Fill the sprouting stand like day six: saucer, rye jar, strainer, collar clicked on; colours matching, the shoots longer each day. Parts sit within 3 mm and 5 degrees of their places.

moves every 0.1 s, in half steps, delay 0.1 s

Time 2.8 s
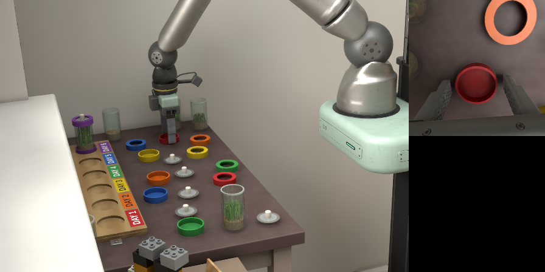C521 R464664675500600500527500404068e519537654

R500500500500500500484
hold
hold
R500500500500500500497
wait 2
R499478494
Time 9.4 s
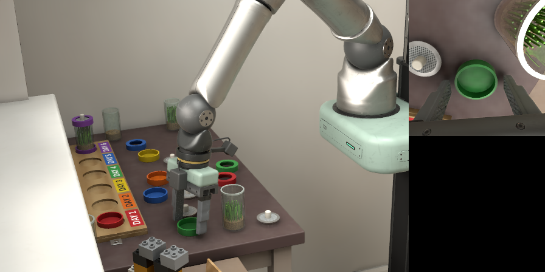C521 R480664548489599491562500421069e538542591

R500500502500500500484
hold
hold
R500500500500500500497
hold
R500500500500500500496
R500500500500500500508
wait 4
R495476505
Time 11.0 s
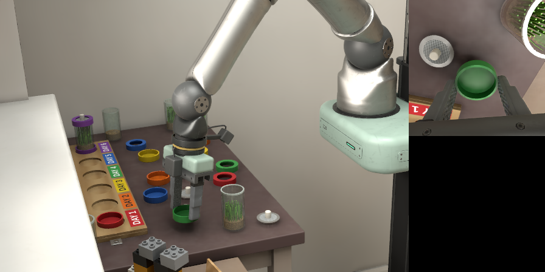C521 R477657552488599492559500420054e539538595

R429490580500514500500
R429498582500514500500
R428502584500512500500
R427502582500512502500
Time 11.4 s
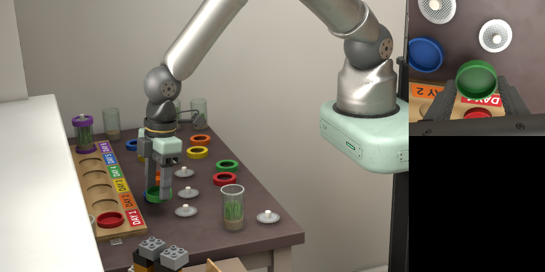C521 R461654569488599493551499414054e531538604

R429502582500514502500
R430502584500514500500
R428500584500514500500
R428502584500514500500
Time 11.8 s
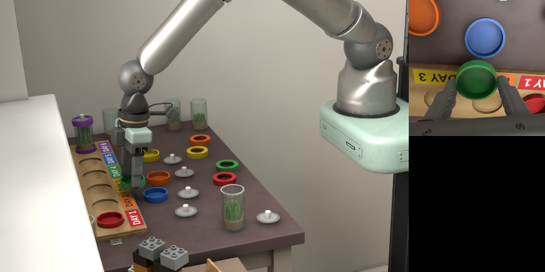C521 R445654588487599494542500409054e522542612

R427504582500512502500
R429508580500512502500
R434510577500512500500
R450516560500510500500
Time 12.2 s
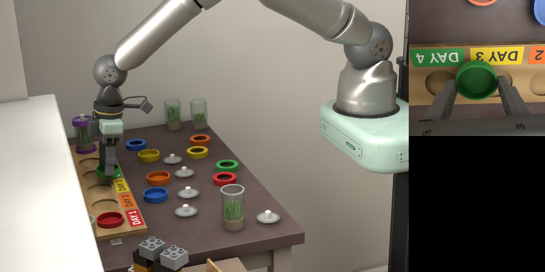C521 R429655606487599495533500406054e513550621

R466522539500508500500
R483514517
hold
hold
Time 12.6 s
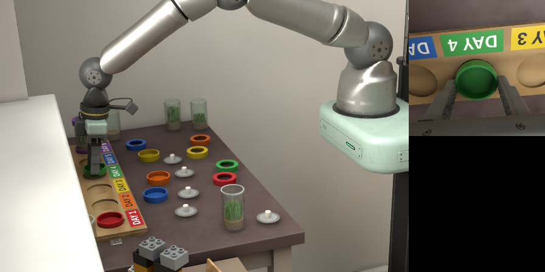C521 R421659616487599496527500404054e508557626

hold
R500504498
R498506498
R498512498
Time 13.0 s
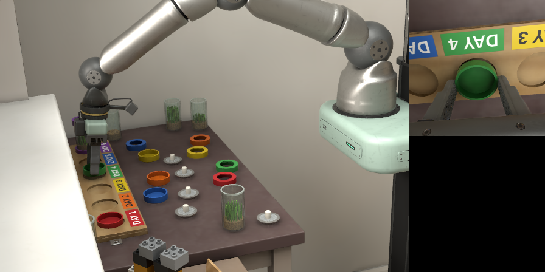C521 R421659616487599496527500404054e508557626

R500514500
R500510500
R500504500500500500511
hold
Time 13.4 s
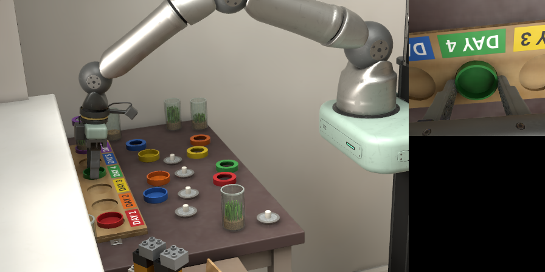C521 R421662616487599496527500404054e507559626

hold
hold
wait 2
R507480507
R517462517500500500504
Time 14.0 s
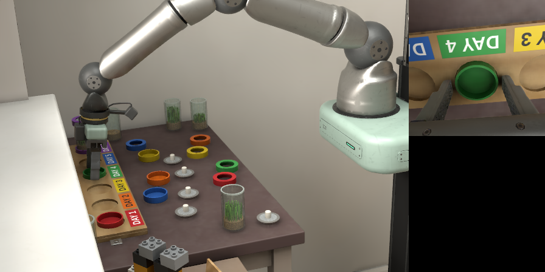C521 R421662616487599496527500404065e507559625

R540466542
R560482562e534436522
R572490572
R576498574
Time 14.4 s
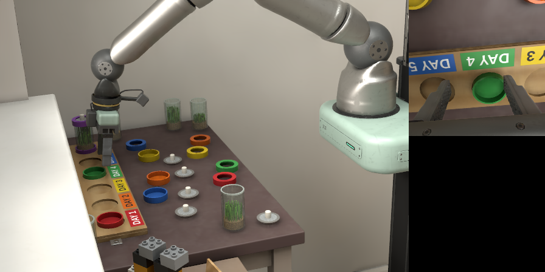C521 R429655625487599496527500404069e513547629

R577504578
R572508572
R555514555
R537518538
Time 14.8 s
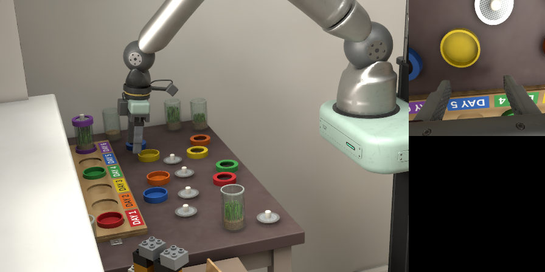C521 R446656641486599496527500404069e520536638

R518512519
R505504505
hold
hold
R502516500
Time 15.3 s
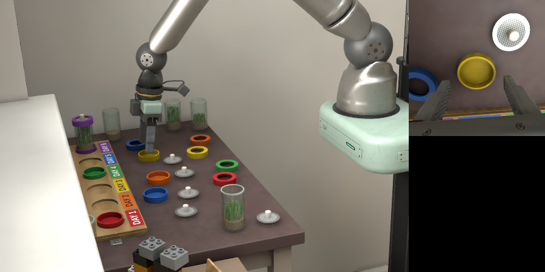C521 R451658646487599496527500404069e521535641

R502530500
R502530500
R500518500
hold
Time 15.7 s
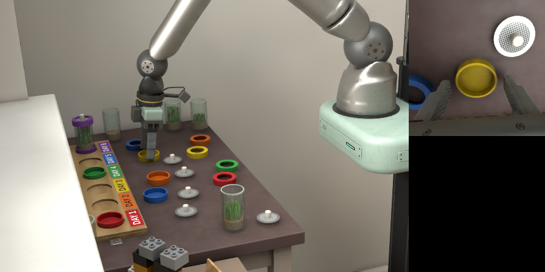C521 R451663646487599496527500404069e518537642

R500502500
R500500500500500500484
hold
hold
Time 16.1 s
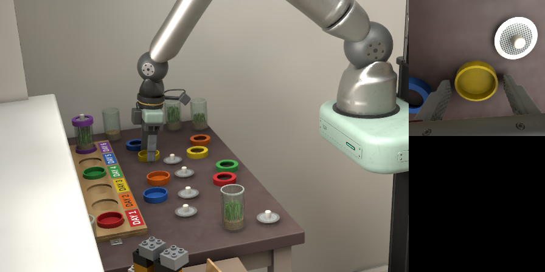C521 R451664646487599496527500404057e518538642

R500500500500500500497
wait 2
R497482492500500500496
R491464481500500500508
R480464455
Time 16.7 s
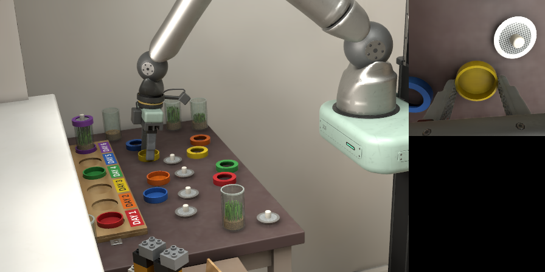C521 R451663645487599496527500404054e519537641

R467474431
R459480418
R456482414
R458486410
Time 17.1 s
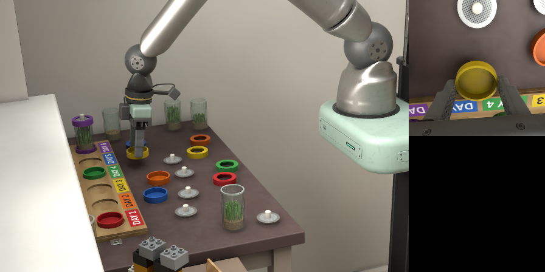C521 R444656632487599496527500404054e519537633

R457488408
R458490410
R456494412
R459504420500500502500
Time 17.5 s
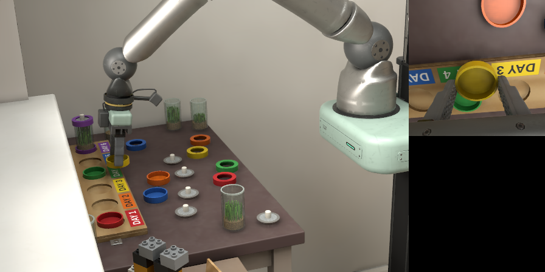C521 R435653612487599496527500404054e517544622

R465516431
R477526451
R489530473
R494520491
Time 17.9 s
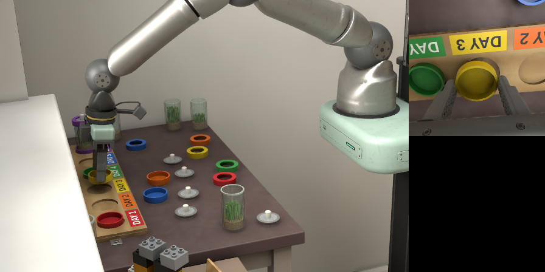C521 R428656597487599497527500404054e513554615

hold
R500500500
hold
hold
R500502500
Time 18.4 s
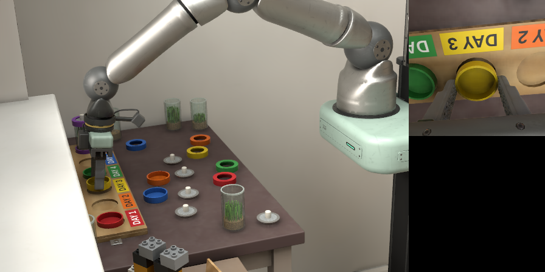C521 R427659595486599496527500404054e512557614

R500506500
R500512500
R500514500
R500510500
